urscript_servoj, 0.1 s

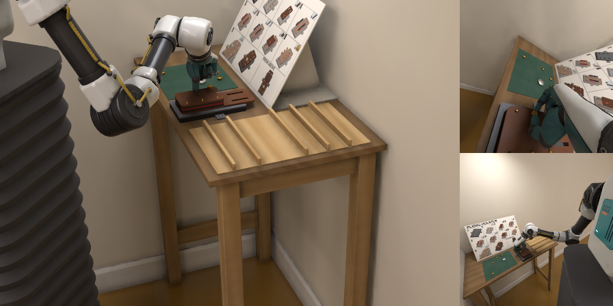R joints 1 27 110 37 -73 -14, 444 -305 38, 0 0 -100, 92 40 0, 3, tips 18 33 106, 19 57 108, 6 44 66, -10 42 59, -22 41 54. Torso joints 438. Base. Camera -1104 -1148 851, 78 38 -50, 42 -91 -4
servoj([0.0250, 0.4694, 1.9140, 0.6529, -1.2719, -0.2437])
rq_move(248)
set_thumb([0.018, 0.033, 0.106])
set_index([0.019, 0.057, 0.108])
set_middle([0.006, 0.044, 0.066])
set_ring([-0.010, 0.042, 0.059])
set_little([-0.022, 0.041, 0.054])
set_torso([0.438])
set_base([0.000, 0.000, 0.0000])

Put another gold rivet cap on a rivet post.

rq_move(229)
set_thumb([0.018, 0.028, 0.108])
set_index([0.019, 0.062, 0.108])
set_little([-0.021, 0.040, 0.055])
set_base([0.000, 0.000, 0.0001])
